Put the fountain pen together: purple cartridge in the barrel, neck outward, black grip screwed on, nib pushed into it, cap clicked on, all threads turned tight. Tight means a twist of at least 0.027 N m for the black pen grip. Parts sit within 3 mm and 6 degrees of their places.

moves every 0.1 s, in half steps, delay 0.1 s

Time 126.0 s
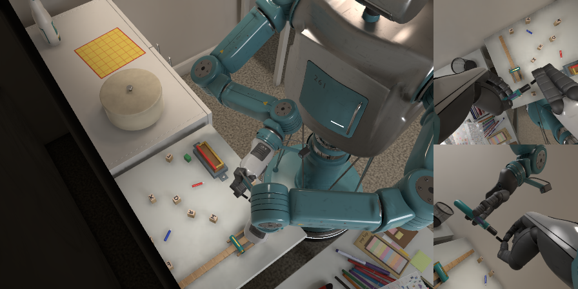C558 R509705343455578457456439434000t517537606i519553607m507544568e494699433 L526705330541568561541427554008t513460622i524439626m507436626e590661318

R502496501499510502500
R502496501499510502500
R504496500499510502500
R504496502501508503500
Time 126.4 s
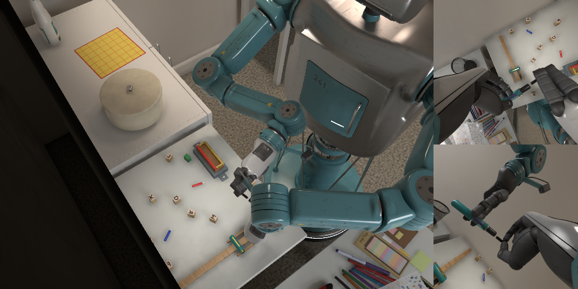C558 R509705344451577460452438438000t517537606i519553607m507544568e496698430 L526705330541568561541427554008t513460622i524439626m507436626e590661318

R502498501
hold
hold
R501500498
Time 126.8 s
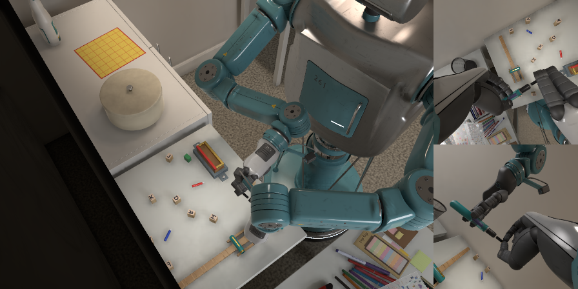C558 R510704344449577462451438439000t517537606i519553607m507544568e496698429 L526705330541568561541427554008t513460622i524439626m507436626e590661318

R504500495
R507502494
R509502493
R510502491
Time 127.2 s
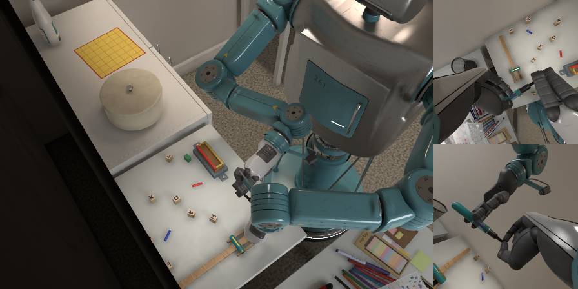C558 R511704343449577462451438439000t517537606i519553607m507544568e497698428 L526705330541568561541427554008t513460622i524439626m507436626e590661318

R510502491
hold
hold
hold
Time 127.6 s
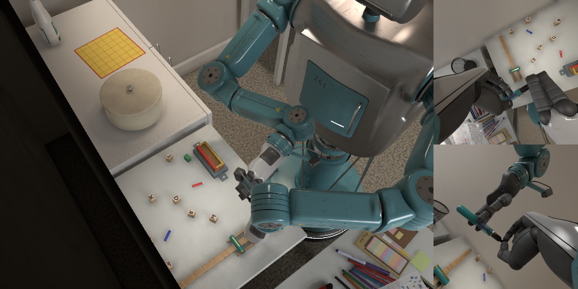C558 R512705341449577462451438439000t517537606i519553607m507544568e499699427 L526705330541568561541427554008t513460622i524439626m507436626e590661318

R497500503501498507500 L497504503501498507500
R492498503506494513500 L495506507504496512500
R490498504506492517500 L494508509506492517500
R488500504505492519500 L493508508507490520500
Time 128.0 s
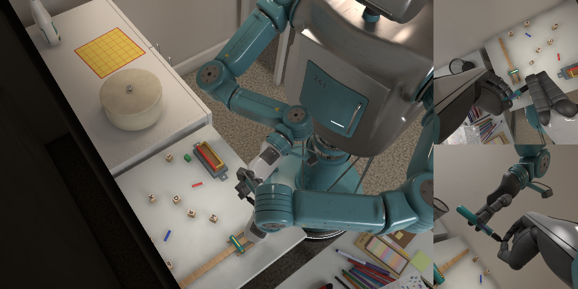C558 R511704342444574462459436435000t517537606i519553607m507544568e497697428 L525706331534570563545429554008t513460622i524439626m507436626e593663316

R489500506507492520500 L492512510508490523500
R487500506508490523500 L489514511507490525500
R489500506509490525500e478480511 L489516511507490525500
R488502508509490525500e478480513 L488518513507490526500
